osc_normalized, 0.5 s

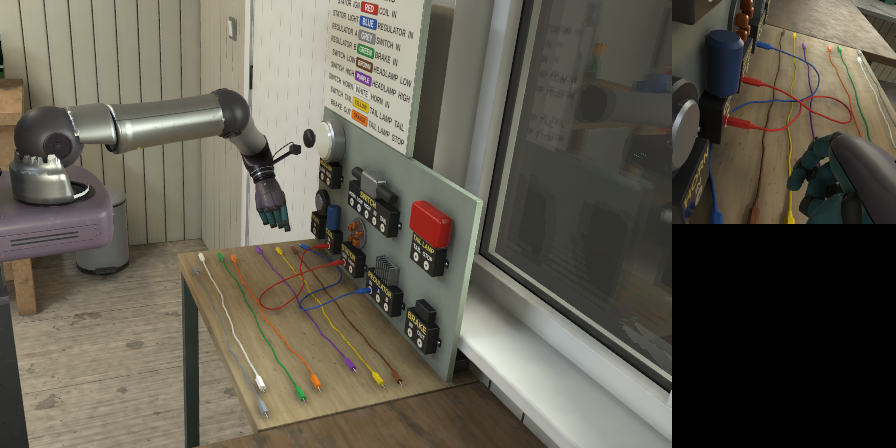R 628 156 64, 33 -15 -93, -36 -93 2, 21, tips 17 22 107, 17 72 108, 6 43 74, -10 40 66, -22 39 59. Base. Camera -85 -1219 742, 49 78 -39, 86 -50 7

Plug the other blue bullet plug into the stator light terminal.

[-0.002, -0.015, 0.004, 0.005, 0.000, 0.000, 0.57, 0.000, 0.000, 0.000, 0.000, 0.000, 0.000, 0.000, 0.000, 0.000, 0.000, 0.000, 0.000, 0.000, 0.000, 0.000, 0.004, 0.002, -0.001]
